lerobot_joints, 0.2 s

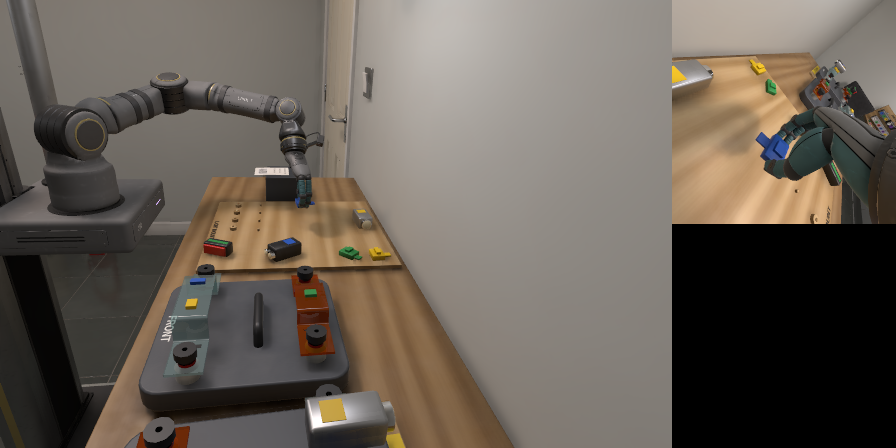R joints -59 75 -81 84 40 67 68, 541 6 82, -1 1 -100, 13 -99 -1, 31, tips 13 18 104, 20 61 105, 6 62 105. Torso joints 576. Base. Camera 479 -910 424, 15 90 -40, 99 -14 5
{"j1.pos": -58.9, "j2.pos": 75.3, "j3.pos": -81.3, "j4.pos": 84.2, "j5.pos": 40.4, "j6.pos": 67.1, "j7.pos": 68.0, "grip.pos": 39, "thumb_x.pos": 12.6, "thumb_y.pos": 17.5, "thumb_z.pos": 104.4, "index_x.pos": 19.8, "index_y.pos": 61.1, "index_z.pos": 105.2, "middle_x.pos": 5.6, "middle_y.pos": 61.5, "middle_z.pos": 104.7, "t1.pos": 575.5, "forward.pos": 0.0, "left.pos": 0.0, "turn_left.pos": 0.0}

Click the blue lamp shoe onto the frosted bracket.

{"j1.pos": -49.3, "j2.pos": 69.7, "j3.pos": -79.7, "j4.pos": 85.4, "j5.pos": 42.7, "j6.pos": 53.7, "j7.pos": 46.2, "grip.pos": 21, "thumb_x.pos": 13.8, "thumb_y.pos": 32.4, "thumb_z.pos": 100.8, "index_x.pos": 19.0, "index_y.pos": 52.9, "index_z.pos": 103.5, "middle_x.pos": 5.3, "middle_y.pos": 54.9, "middle_z.pos": 102.9, "t1.pos": 575.9, "forward.pos": 0.0, "left.pos": 0.1, "turn_left.pos": 0.0}
